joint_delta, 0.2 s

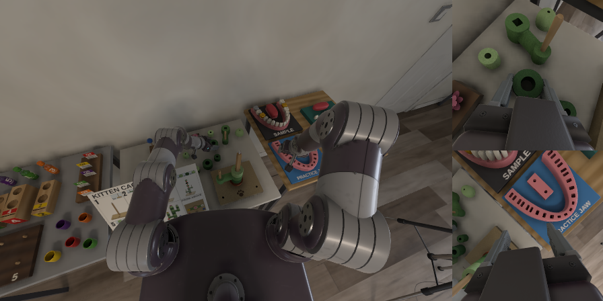R joints 22 -8 64 98 -27 0 26, 409 -327 239, 40 -16 -90, -35 -94 1, 78. L joints -5 88 3 61 -82 -31 41, 627 28 32, 42 -54 -73, -80 -60 -1, 57. Torso joints 750. Base. Head -4 57. Camera 14 -6 893, 55 -4 -84, -7 -100 0

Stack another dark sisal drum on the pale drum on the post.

R500499501500500500500500 L497418517571509500491490 B500500500
